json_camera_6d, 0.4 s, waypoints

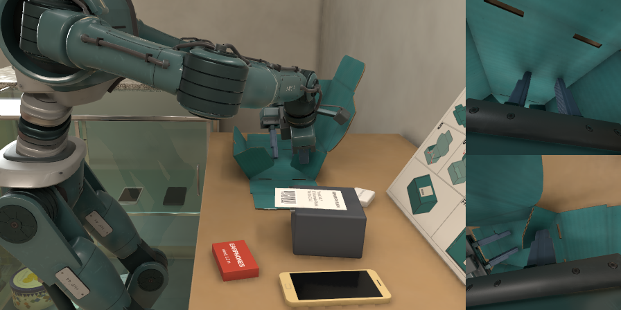R 161 6 1001, 17 68 72, -2 73 -68, 0. L 135 -4 1143, 6 98 -20, 99 -3 13, 40. Base. Camera 1204, 1 -95 -32
{"right": {"position": [0.161, 0.006, 1.001], "rotation": [0.986, -0.100, -0.134, -0.019, 0.729, -0.684], "gripper": 0.000}, "left": {"position": [0.135, -0.004, 1.143], "rotation": [-0.117, 0.202, 0.972, 0.991, -0.034, 0.126], "gripper": 0.040}, "base": [0.000, 0.000, 0.000]}

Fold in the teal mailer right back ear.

{"right": {"position": [0.181, 0.014, 1.038], "rotation": [0.986, -0.099, -0.133, -0.019, 0.731, -0.682], "gripper": 0.000}, "left": {"position": [0.133, 0.013, 1.149], "rotation": [-0.108, 0.180, 0.978, 0.992, -0.038, 0.117], "gripper": 0.040}, "base": [0.000, 0.000, 0.000]}
